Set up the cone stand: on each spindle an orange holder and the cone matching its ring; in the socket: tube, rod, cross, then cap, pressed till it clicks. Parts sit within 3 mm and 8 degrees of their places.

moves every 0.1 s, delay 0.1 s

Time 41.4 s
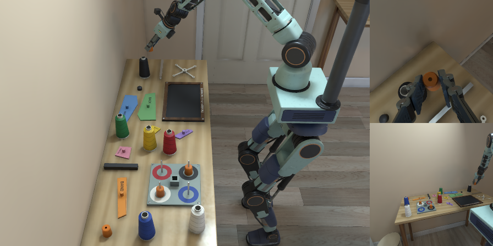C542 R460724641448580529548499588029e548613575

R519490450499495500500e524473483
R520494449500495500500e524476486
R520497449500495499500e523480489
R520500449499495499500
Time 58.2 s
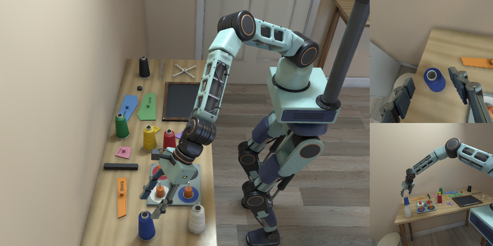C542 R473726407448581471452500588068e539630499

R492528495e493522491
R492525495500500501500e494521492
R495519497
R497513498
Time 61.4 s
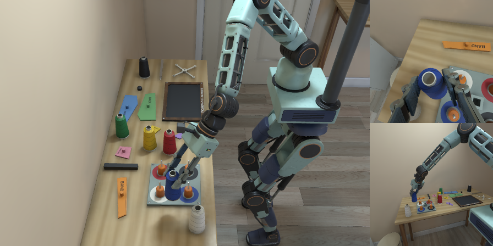C542 R493718430448580471452500588044e550608513

R529494531
R520503521
R510509511
R503508504
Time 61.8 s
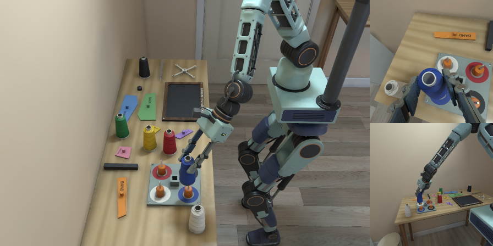C542 R503717441448580472452500588044e560598519

hold
R501500500500500499500
hold
hold
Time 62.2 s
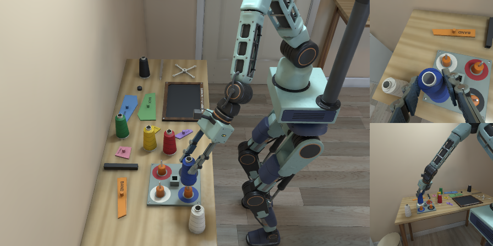C542 R504718442449581472452500588044e560598519

R501503500
R501505499500500501500
R500508499
R500510500
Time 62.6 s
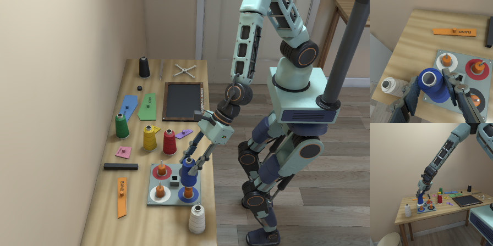C542 R504720441448581472452500588044e559600518

R500515501
R501520501
R501525500
R500526499
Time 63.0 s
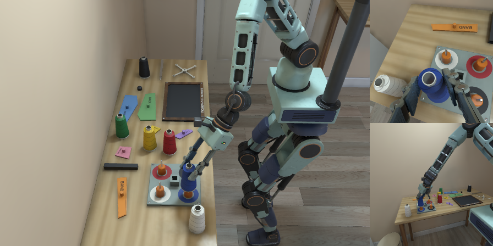C542 R504727442448581472452500588044e555603516

R500523500
R500518500
R500513500
R500509500
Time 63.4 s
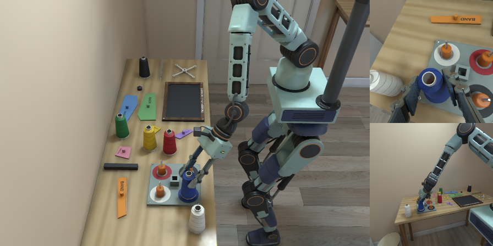C542 R504737442448581472452500588044e549609513

hold
hold
hold
R501501500500500500516
hold
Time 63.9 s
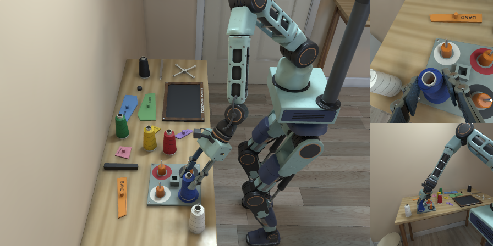C542 R504738442448581472452500588044e548611512

R500501500
hold
R500498501
R504491503e503493507
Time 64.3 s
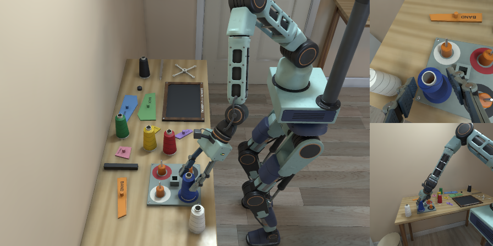C542 R504738442448581472452500588060e548611512

R508482504e511486510
R512473505500499500500e521478510
R516468502
R516472490500497500500
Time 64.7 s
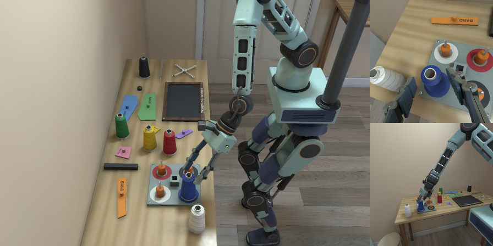C542 R508729443448581471451500587060e552605516

R514481475500494499508
R509491462500493499500
R507499454500492500500
R505506455500492500500
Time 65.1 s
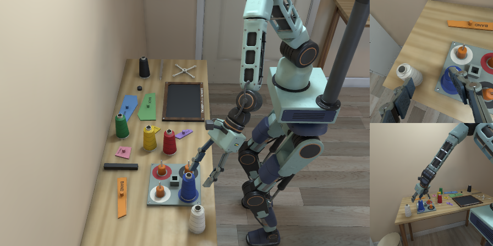C542 R514722428452581466442500582068e558602512

R502507461500494500500
R500506471500496500500
R500504480
R500502490
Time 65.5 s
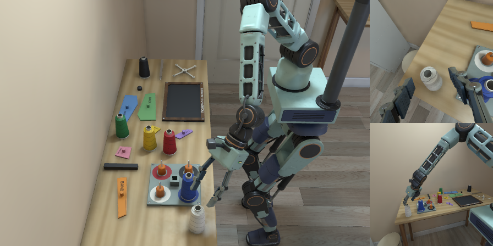C542 R514725416454581464438500578068e555608506

hold
hold
hold
R497511498
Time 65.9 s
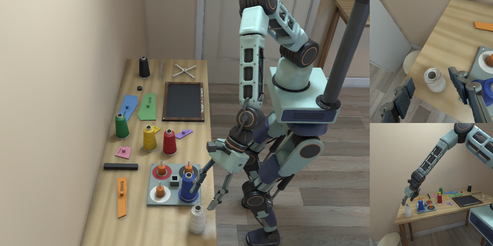C542 R514725414454581463437500578068e554609504

R495523495
R494528493
R494525494e488520489
R495519496e489516493
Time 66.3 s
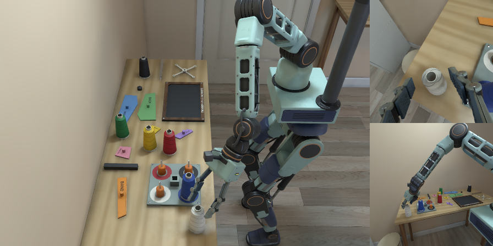C542 R512734412454581464437500578068e551615500

R496513497
R498509498
R499507499
hold
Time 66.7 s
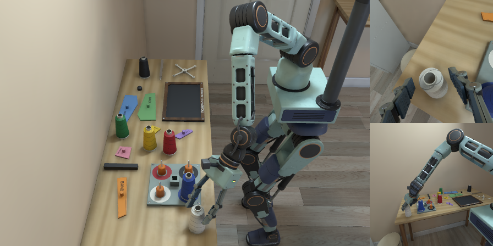C542 R511740411454581463437500578068e547620498

R499501500
hold
R500500500500500500460
R500500500500500500460
R500500500500500500460
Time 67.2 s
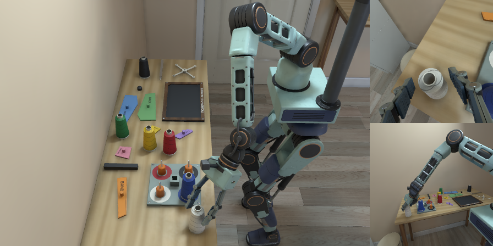C542 R510741411454581463437500578067e547621497

R500500500500500500460
R500500500500500500460
R500500500500500500490
R500500500500500500490
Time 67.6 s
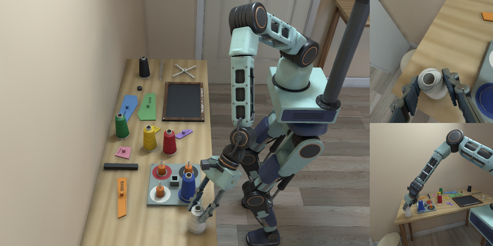C542 R510741411454581463437500578044e547621497

R500500500500500500490
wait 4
R500492500
R499482501500501500500
R494469506500503500500
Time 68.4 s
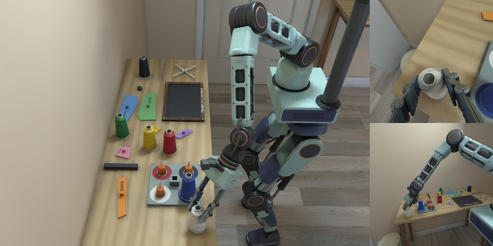C542 R510739411454581463437500578044e547620498

R487461513500506500500
R479460521500508500500
R472463527500510500500
R468468531500511500500
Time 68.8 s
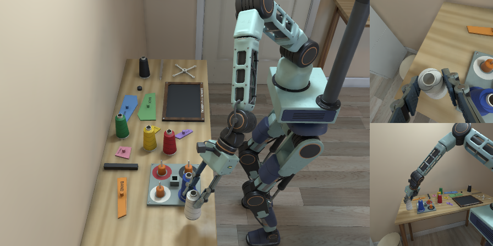C542 R505724416451581467444500583044e552610505

R465473534500511500500e501489524
R463478536500511500500
R462485537501511500500
R468498531501509500500
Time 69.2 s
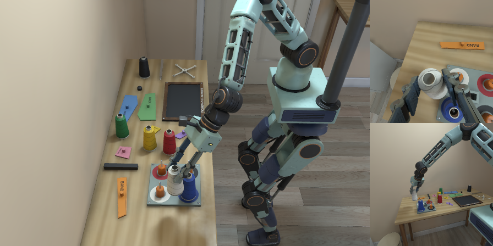C542 R490712431447581475458501591044e553605515

R475512524500507501500
R485518514500504501500
R495517505
R499511501
